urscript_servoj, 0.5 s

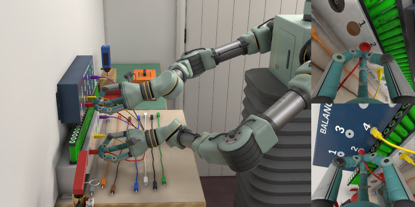R joints 70 0 -81 77 21 -90 -71, 713 78 195, 97 2 -24, -24 0 -97, 0, tips 0 -6 144, 7 5 144, -8 6 145. L joints 56 29 -84 90 1 -71 -67, 697 144 59, 97 0 -25, 25 1 97, 0, tips 0 5 144, 8 -5 145, -8 -5 145. Torso joints 420. Base. Camera 549 1194 635, -2 -93 -37, -100 2 0
servoj([1.2248, 0.0040, -1.4139, 1.3480, 0.3647, -1.5638, -1.2461]) # right
rq_move(255) # right
set_thumb([0.000, -0.006, 0.144]) # right
set_index([0.007, 0.005, 0.144]) # right
set_middle([-0.008, 0.006, 0.145]) # right
servoj([0.9829, 0.5075, -1.4592, 1.5682, 0.0257, -1.2429, -1.1610]) # left
rq_move(255) # left
set_thumb([0.000, 0.005, 0.144]) # left
set_index([0.008, -0.005, 0.145]) # left
set_middle([-0.008, -0.005, 0.145]) # left
set_torso([0.420])
set_base([0.000, 0.000, 0.0000])

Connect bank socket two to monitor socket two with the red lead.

servoj([1.2140, 0.0060, -1.4022, 1.3838, 0.3642, -1.6138, -1.2374]) # right
rq_move(217) # right
set_thumb([0.000, -0.022, 0.148]) # right
set_index([0.015, 0.009, 0.146]) # right
set_middle([-0.015, 0.008, 0.147]) # right
servoj([0.9706, 0.5189, -1.4483, 1.6079, 0.0213, -1.2773, -1.1569]) # left
rq_move(220) # left
set_thumb([0.000, 0.018, 0.147]) # left
set_index([0.016, -0.009, 0.147]) # left
set_middle([-0.015, -0.008, 0.146]) # left
set_base([0.001, 0.000, -0.0007])
